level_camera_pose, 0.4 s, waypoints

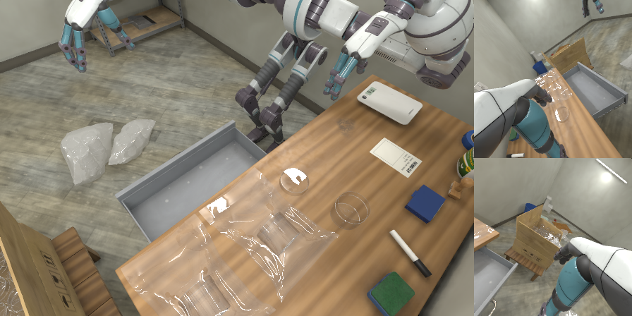R -352 402 631, 0 100 0, -75 0 -67, 119, tips 21 -14 152, 30 130 154, 6 130 155. L 302 442 583, 0 100 0, 75 0 67, 119, tips 21 14 152, 30 -130 154, 6 -130 154. Camera 1544, 1 81 58, 100 -1 0
R412601408500600500425500433119t500500500i500500500m500500500 L576611396500600500575500567119t500500500i500500500m500500500

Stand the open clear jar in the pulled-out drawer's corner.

L578627367500600500539500592119
